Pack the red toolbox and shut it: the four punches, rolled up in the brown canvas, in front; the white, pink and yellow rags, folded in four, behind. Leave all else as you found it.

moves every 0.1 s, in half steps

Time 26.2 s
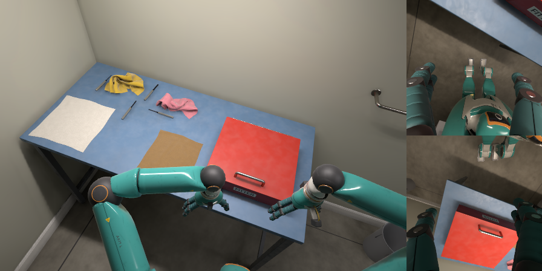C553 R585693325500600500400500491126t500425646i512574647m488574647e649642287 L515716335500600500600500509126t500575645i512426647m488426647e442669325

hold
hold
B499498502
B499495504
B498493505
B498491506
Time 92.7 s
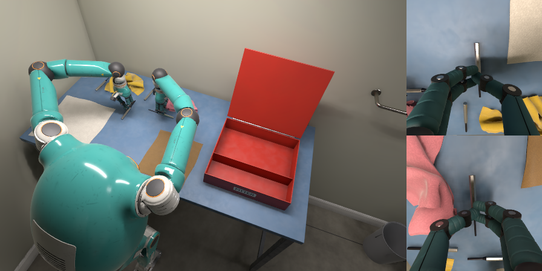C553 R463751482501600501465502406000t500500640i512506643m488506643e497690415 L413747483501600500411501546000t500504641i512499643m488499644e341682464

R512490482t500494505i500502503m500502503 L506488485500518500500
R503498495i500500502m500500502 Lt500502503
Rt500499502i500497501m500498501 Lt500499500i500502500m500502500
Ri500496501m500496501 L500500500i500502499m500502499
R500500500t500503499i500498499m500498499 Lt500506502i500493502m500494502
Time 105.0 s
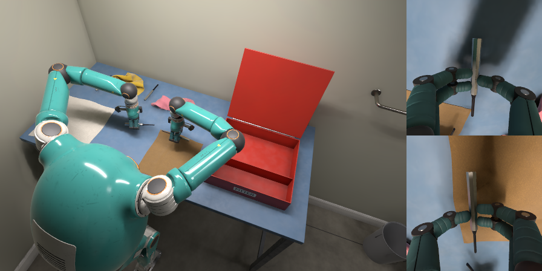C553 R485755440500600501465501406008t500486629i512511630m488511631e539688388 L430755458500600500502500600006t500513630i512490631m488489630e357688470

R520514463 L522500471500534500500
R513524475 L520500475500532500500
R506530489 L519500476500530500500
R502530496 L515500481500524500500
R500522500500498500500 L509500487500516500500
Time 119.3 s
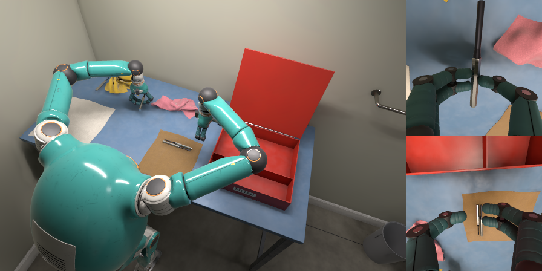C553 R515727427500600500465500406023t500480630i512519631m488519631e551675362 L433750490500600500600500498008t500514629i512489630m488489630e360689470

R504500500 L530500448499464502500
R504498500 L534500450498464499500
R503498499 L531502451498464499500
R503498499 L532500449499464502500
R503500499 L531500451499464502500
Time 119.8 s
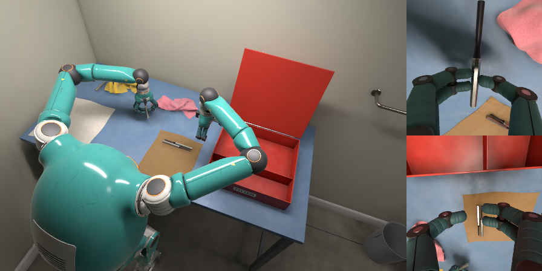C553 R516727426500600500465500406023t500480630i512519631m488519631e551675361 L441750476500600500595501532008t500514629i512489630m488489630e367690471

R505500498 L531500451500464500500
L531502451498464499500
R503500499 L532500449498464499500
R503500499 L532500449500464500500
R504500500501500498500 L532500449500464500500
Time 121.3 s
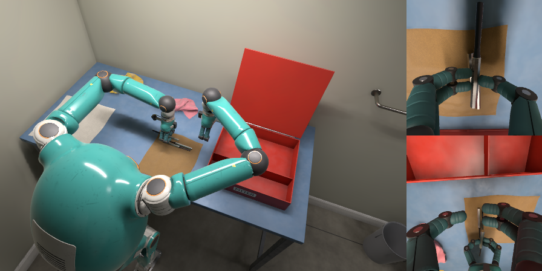C553 R518727426500600500465500406023t500480630i512519631m488519631e552675360 L475753437499600499541501591008t500514629i512489631m488489630e405691464

R503498499 L556506462501490498500
R504498500 L549514467500492500500
L538524475500492500500
R503500499 L522528484
L506528494
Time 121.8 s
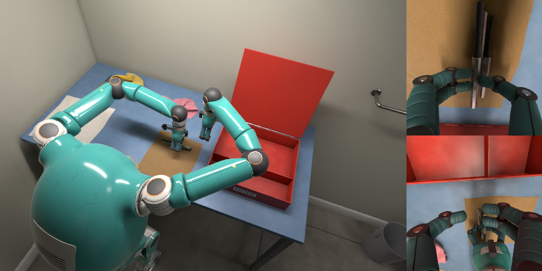C553 R519726426500600500465500406023t500480630i512519631m488519631e552675359 L486758429499600499534501594008t500514629i512489631m488489630e417694457

L499518502
hold
hold
hold
L500500500t500498499i500502499m500501499
Lt500501500i500501500m500501500
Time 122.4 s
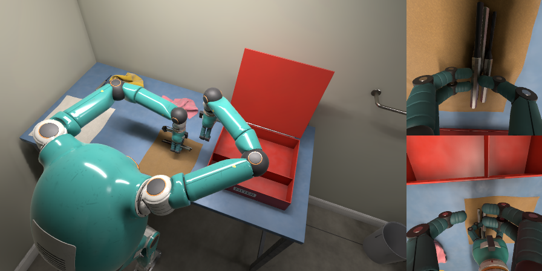C553 R519726426500600500465500406023t500480630i512519631m488519631e552675359 L486760429500600500534501594009t500515629i512489631m488489630e417695457

Lt500502500i500498500m500499500
Lt500503500i500497500m500497500
Lt500504500i500495500m500495500
Lt500504500i500493500m500493500
hold
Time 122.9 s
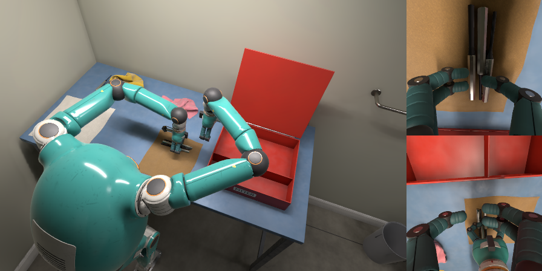C553 R519726426500600500465500406023t500480630i512519631m488519631e552675359 L486760429500600500534501594019t500520630i512483631m488483630e417695457

hold
Lm500498501
hold
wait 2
L497476501
L490452506
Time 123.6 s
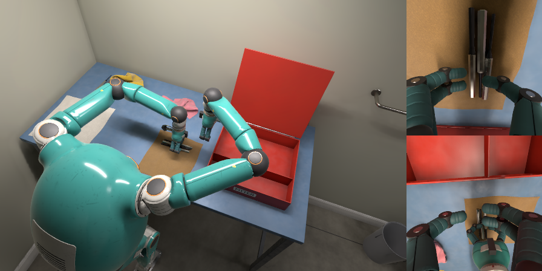C553 R519726426500600500465500406023t500480630i512519631m488519631e552675359 L486756429500600499534501594023t500521630i512481631m488481631e417694458

L468448522501492498500
L445458539500482500500
L431472554500476500500
L425484560500474500500
L423490559500472500500
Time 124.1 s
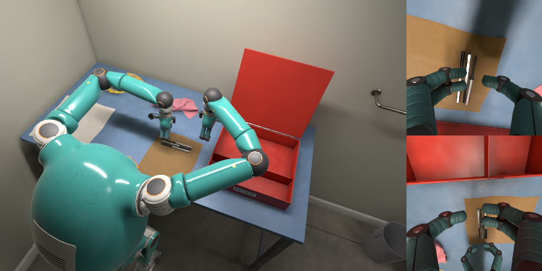C553 R519726426500600500465500406023t500480630i512519631m488519631e552675359 L469748442501600500516500599023t500521630i512481631m488481631e401689466

L423492559500472500500
L423492559501472503500
L423492559501474503500e416484514
Re500496500 L425492560500474500500
L425490560500472500500
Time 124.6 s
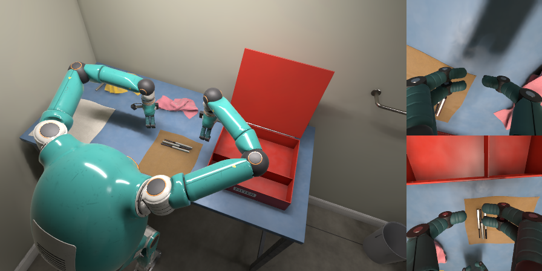C553 R519726426500600500465500406023t500480630i512519631m488519631e552675359 L448746458501600501490500599023t500521630i512481631m488481631e377686471

L423488559500472500500
L424492557499474502500
L425492560500472500500
L425492560500472500500
L422490561500472500500
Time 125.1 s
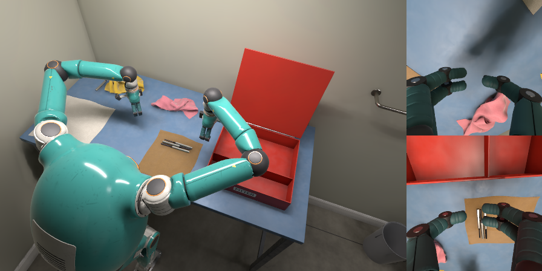C553 R519726426500600500465500406023t500480630i512519631m488519631e552675359 L428743474501600500465500594023t500521630i512481631m488481631e354684468

L422490561502474501500
L424492562502474501500
L426490558500472500500
L425490560500472500500
L424490562500472500500
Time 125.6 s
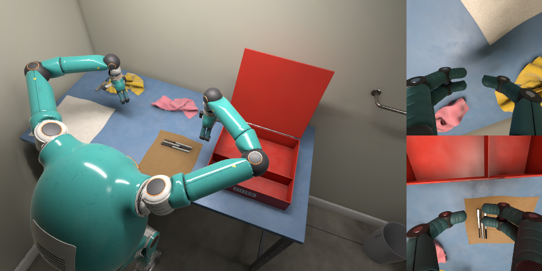C553 R519726426500600500465500406023t500480630i512519631m488519631e552675359 L407740490501600501442500581023t500521630i512481631m488481631e337682462

L425492560500472500500
L426494562502472501500e468490483
L430496567502474501500e480490487
L436498570500476500500
L438504574500478500500
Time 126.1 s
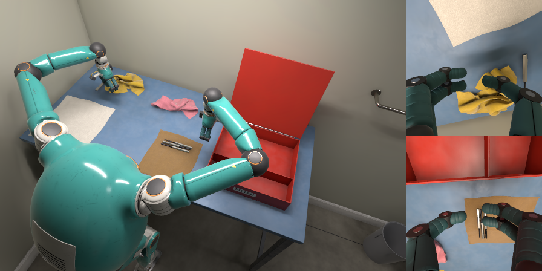C553 R519726426500600500465501406023t500480630i512519631m488519631e552674359 L387739508501600501424500565023t500521630i512481631m488481631e330680458

L439506576502478501500
L441506577503476499500
L441506577503476499500
L441506577503478499500
L442506575502478501500
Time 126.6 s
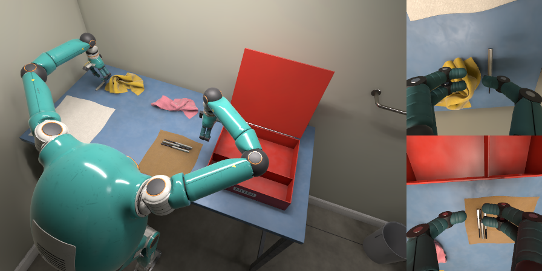C553 R519726426500600500465500406023t500480630i512519631m488519631e552675359 L370741529502600502412500547023t500521630i512481631m488481631e334684461

L449514566502480501500
L461524552503484499500
L479536532
L495538513502496501500
L501524503
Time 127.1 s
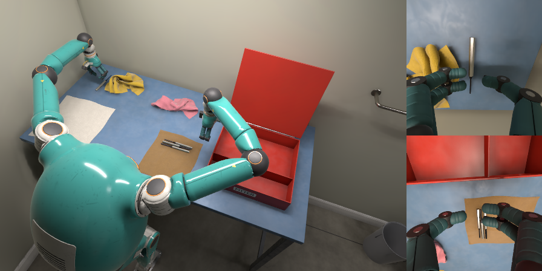C553 R519726426500600500465500406023t500480630i512519631m488519631e552675359 L363749538501600503407500537023t500521630i512481631m488481631e341689465

hold
L500502500
hold
hold
L501506498
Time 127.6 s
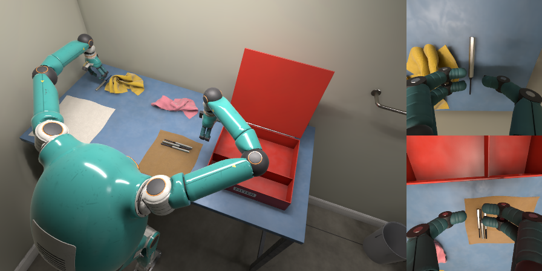C553 R519726426500600500465500406023t500480630i512519631m488519631e552675359 L364749538501600503407500537023t500521630i512481631m488481631e341689465

L502514496498500499500
L502520496497500501500
L503524495
L503526495
L500528496497500501500
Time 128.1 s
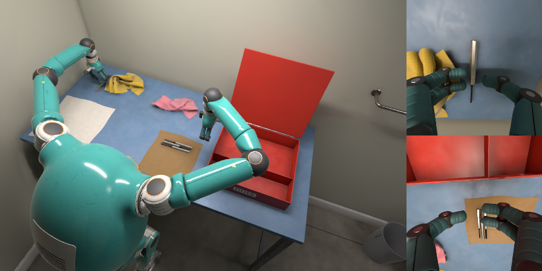C553 R519726426500600500465500406023t500480630i512519631m488519631e552675359 L364755537501600502407500538023t500521630i512481631m488481631e340691465

L502528496
L501528498
L501528498
L500528500
L502520501
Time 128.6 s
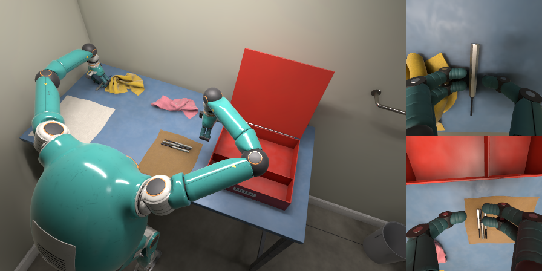C553 R519726426500600500465500406023t500480630i512519631m488519631e552675359 L364763537500600501407500538023t500521630i512481631m488481631e341695465

L500514500
L500508500
hold
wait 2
Lt500494500i500505500m500505500
hold
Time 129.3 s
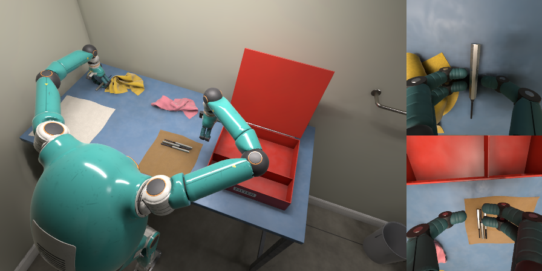C553 R519726426500600500465500406023t500480630i512519631m488519631e552675359 L364764537500600501407500538017t500518629i512483630m488483631e342696465

Li500505500m500505500
Lt500497500i500505500m500505500
Li500504500m500505500
Lt500498500i500505500m500505500
Lt500500499i500501500m500501500
Lt500498499i500502499m500503499
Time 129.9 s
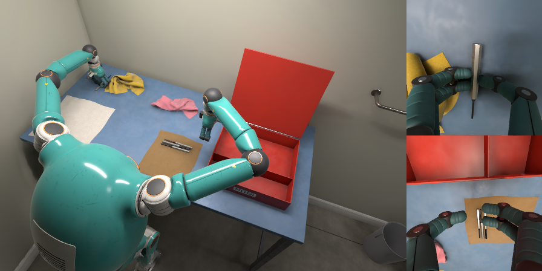C553 R519726426500600500465500406023t500480630i512519631m488519631e552675359 L365764537501600501407500538009t500515629i512488630m488488631e342695465

Lt500496498i500503498m500504498
hold
Li500503499
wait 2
L498498499
L498494499
L497488501
L499482502498500499500
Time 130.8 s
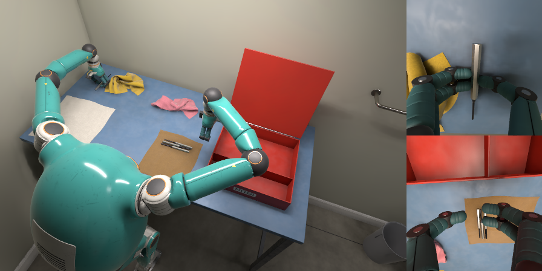C553 R519726426500600500465500406023t500480630i512519631m488519631e552675359 L364762537500600501407500538008t500514629i512489630m488489631e341695465

L500482500
L501482498
L498482499
L500482500
L502484501
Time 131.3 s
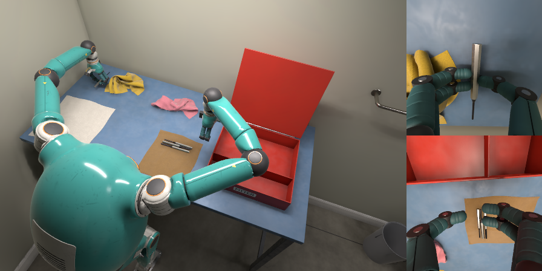C553 R519726426500600500465500406023t500480630i512519631m488519631e552675359 L364758537501600500407501538008t500514629i512489630m488489631e341693465

L500484500
L498488499
L500490500
hold
hold
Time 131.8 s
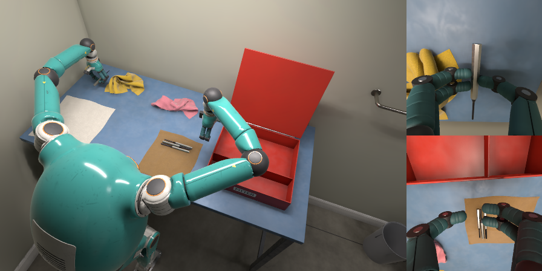C553 R519726426500600500465500406023t500480630i512519631m488519631e552675359 L364755537501600500407501538008t500514629i512489630m488489631e341692465

hold
L500496479499504502500
L498494456499510502500
L495492436500514500500e435470465
L498492424500516500500
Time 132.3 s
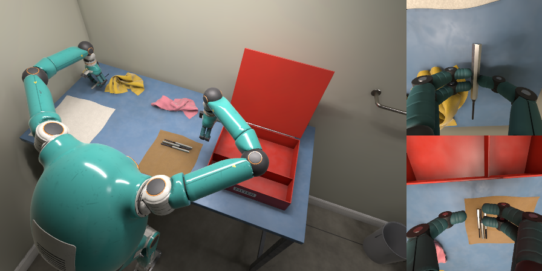C553 R519726426500600500465500406023t500480630i512519631m488519631e552675359 L364754526500600500411500545008t500514629i512489630m488489631e333688461

L500490416500518500500
L501490417500518500500
L508492418497520501500
L521494423497522501500
L538496432498524499500
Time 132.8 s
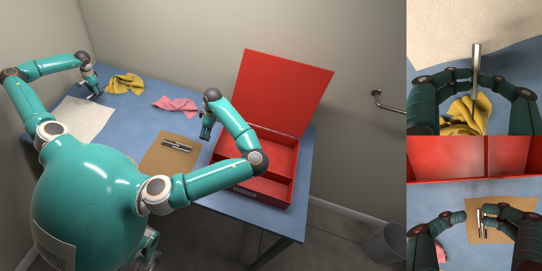C553 R519726426500600500465500406023t500480630i512519631m488519631e552675359 L367752505499600500421499561008t500514629i512489630m488489631e319681450

L553498442498526499500
L563500450498528499500
L567500452500530500500
L567500452500528500500
L567500452498528499500
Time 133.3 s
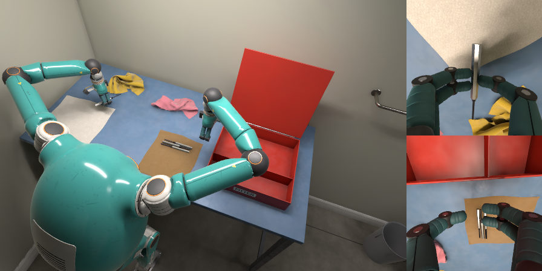C553 R519726426500600500465500406023t500480630i512519631m488519631e552675359 L384752491500600500439499580008t500514629i512489630m488489631e321682452

L567498452498528499500e532504521
L567498452500528500500e533502527
L567500452500528500500e538506527
L567504452497528501500
L567496454498528499500
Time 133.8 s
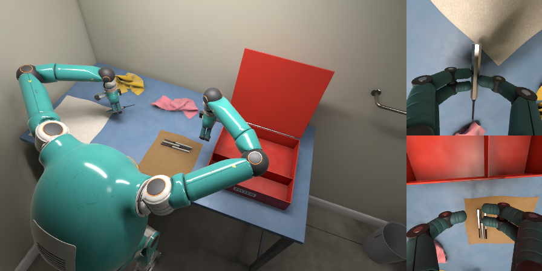C553 R519726426500600500465500406023t500480630i512519631m488519631e552675359 L403752478499600500463500593008t500514629i512489630m488489631e330684459

L567498452500528500500
L565500451500528500500
L567502452498528499500
L567500452498528499500
L567498452501528498500e563504522
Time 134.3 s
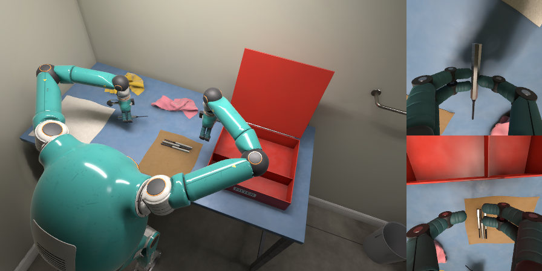C553 R519726426500600500465500406023t500480630i512519631m488519631e552675359 L421752465499600499489501599008t500514629i512489630m488489631e345688466

L567500452501528498500
L566500453500528500500
L567500452500528500500
L568500453500528500500
L567502454500522500500
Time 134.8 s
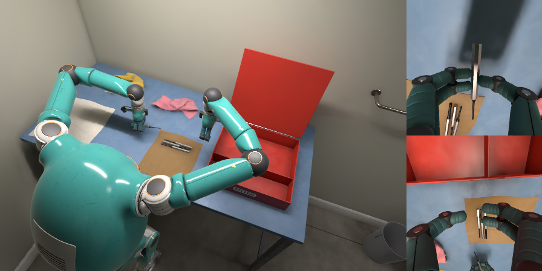C553 R519726426500600500465500406023t500480630i512519631m488519631e552675359 L440752452499600500514500599008t500514629i512489630m488489631e365690471

L570502458498518499500
L572502459498514499500
L573504462500512500500e583500492
L573504462501510498500
L573504462501510498500
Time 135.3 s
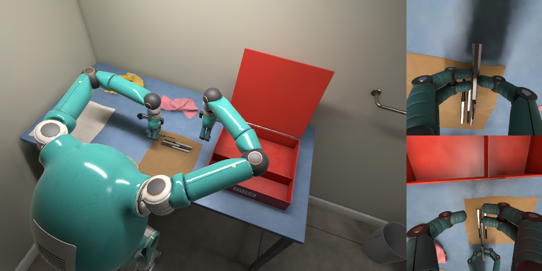C553 R519726426500600500465500406023t500480630i512519631m488519631e552675359 L459753441499600500526500596008t500514629i512489630m488489631e388691470

L573502462500510500500
L572504463500510500500
L563512468499508497500
L548522474499506497500
L525530486500504500500
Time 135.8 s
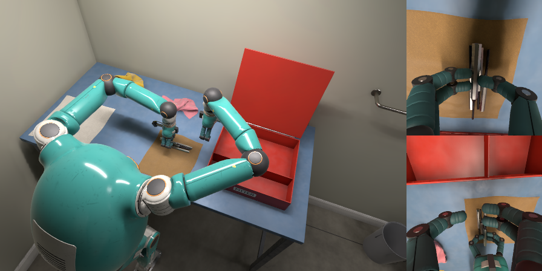C553 R519726426500600500465500406023t500480630i512519631m488519631e552675359 L475757433499600500534501594008t500514629i512489630m488489631e406694464

L509532496
L502520501
L500506500
hold
hold
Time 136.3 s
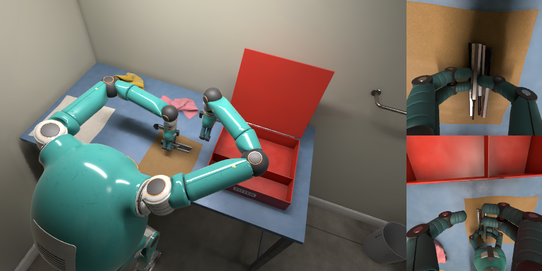C553 R519726426500600500465500406023t500480630i512519631m488519631e552675359 L476761433499600500534500594008t500514629i512489630m488489630e408697463

hold
Lt500497499m500502499
Lt500499500i500501500m500501500
L500500500t500501500i500499500m500499500
Lt500502500i500498500m500498500
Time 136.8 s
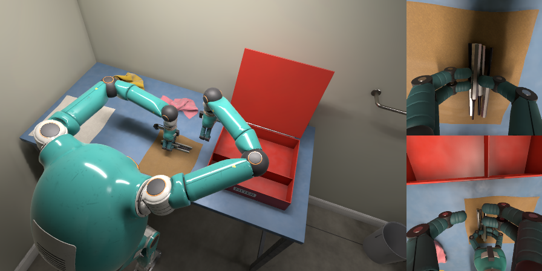C553 R519726426500600500465500406023t500480630i512519631m488519631e552675359 L476761433499600500534500594010t500515629i512488631m488488631e408697463

Lt500504500i500496500m500496500
Lt500505500i500495500m500495500
Lt500505501i500495500m500493500
Lt500504500i500496500m500494500
Lt500503500
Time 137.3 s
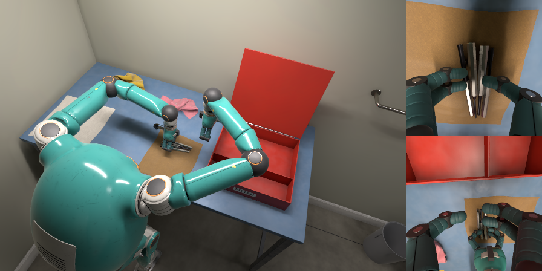C553 R519726426500600500465500406023t500480630i512519631m488519631e552675359 L476761433499600500534500594022t500521629i512482631m488481631e408697463

Lm500499500
Lt500500501
Lt500499500m500501500
hold
Lt500499500
hold
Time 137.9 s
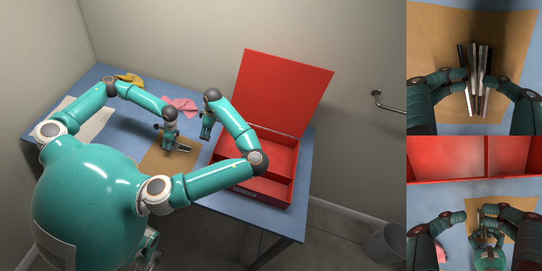C553 R519726426500600500465500406023t500480630i512519631m488519631e552675359 L476761433499600500534501594023t500521629i512481631m488481630e408697463

hold
L499476502
L494450506
L482434522501504498500
L462434541501506498500
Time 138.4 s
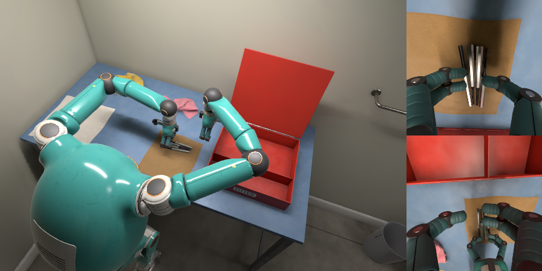C553 R519726426500600500465500406023t500480630i512519631m488519631e552675359 L474752435500600500535500594022t500520630i512481631m488481630e405692464

L449442557500506500500
L442452566500506500500
L439456567500508500500
L441458564501508503500
L454466552501506503500
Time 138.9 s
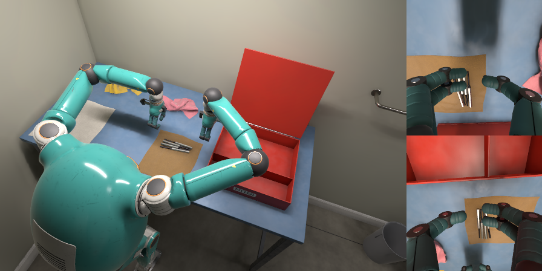C553 R519726426500600500465500406023t500480630i512519631m488519631e552675359 L459738452500600500541500591022t500520630i512481631m488481630e386685469

L470478536
L486490518
L494496506500500500500
hold
hold
